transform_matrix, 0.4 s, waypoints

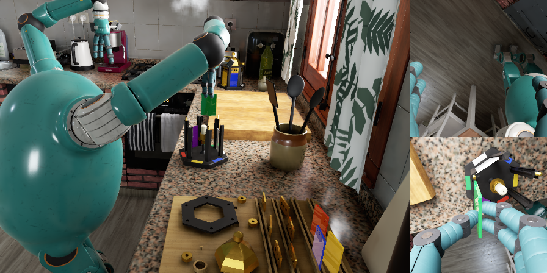R 504 -39 239, -7 -4 -100, -78 -62 8, 0, tips 0 -7 145, 12 9 146, -12 8 146. L 261 354 327, 0 0 -100, 0 -100 0, 126, tips 0 75 145, 12 -74 147, -12 -74 147. Base. Camera -215 -996 580, 54 74 -40, 81 -58 3
right matrix: 0.624 -0.778 -0.072 0.504 -0.782 -0.622 -0.044 -0.039 -0.010 0.084 -0.996 0.239; gripper: 0.000; thumb: 0.000 -0.007 0.145; index: 0.012 0.009 0.146; middle: -0.012 0.008 0.146
left matrix: 1.000 0.001 0.000 0.261 0.001 -1.000 -0.002 0.354 0.000 0.002 -1.000 0.327; gripper: 0.126; thumb: 0.000 0.075 0.145; index: 0.012 -0.074 0.147; middle: -0.012 -0.074 0.147
base: 0.000 0.000 0.000

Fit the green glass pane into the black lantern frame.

right matrix: 0.644 -0.761 -0.083 0.505 -0.765 -0.642 -0.047 -0.039 -0.017 0.094 -0.995 0.208; thumb: 0.000 0.011 0.136; index: 0.012 -0.007 0.139; middle: -0.012 -0.008 0.139
